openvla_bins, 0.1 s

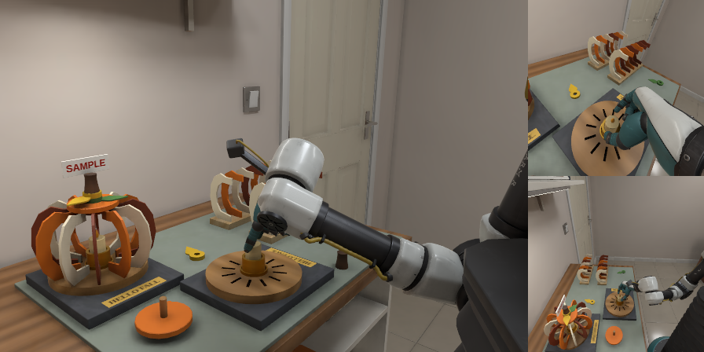R -17 118 781, -42 83 36, 31 -25 92, 27, tips 15 18 125, 15 76 125, 6 43 74, -10 40 66, -21 39 59. Base. Camera 422, 1 -97 -25

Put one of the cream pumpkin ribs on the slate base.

128 119 127 128 128 128 23 128 131 128 128 125 128 128 128 128 128 128 128 128 128 128 128 128 128
